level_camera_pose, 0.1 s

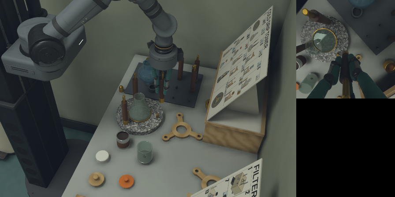R 55 941 971, 0 100 0, 30 0 95, 21. Camera 1852, 0 72 70, 100 0 0
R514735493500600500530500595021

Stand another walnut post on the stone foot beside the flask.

R510738485500600500530500595013
